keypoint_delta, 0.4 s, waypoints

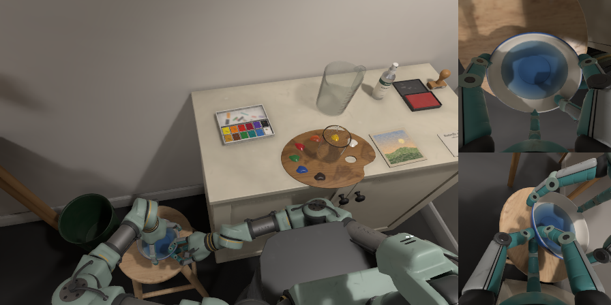R -174 1058 295, -83 55 -6, -9 -2 100, 10, tips 0 -8 146, 10 5 147, -18 7 147. L -233 1050 339, 0 100 0, 86 0 50, 141, tips 0 80 146, 69 -39 146, -67 -38 147. Camera 1563, 1 83 56, 100 -2 0

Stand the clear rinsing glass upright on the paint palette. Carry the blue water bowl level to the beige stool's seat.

R500502500500500490498499514t500491500i506504500m494504500 L502502500485500492511498507t502468505i462523504m533521504
